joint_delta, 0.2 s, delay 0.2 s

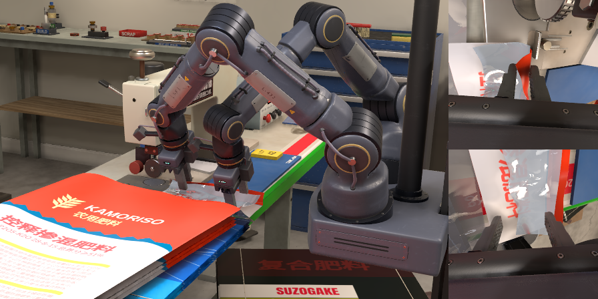R joints -66 70 -15 77 -11 73 62, 335 131 30, 0 -43 -90, 0 -90 43, 61. L joints 10 45 20 96 -14 41 15, 494 86 36, 0 -42 -91, 0 -91 42, 18. Torso joints 429. Base. Camera -225 1556 586, 37 -89 -28, -92 -39 2

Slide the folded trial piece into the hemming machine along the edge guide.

R501503500500500499500501 L512503505500505498487501 B500500500
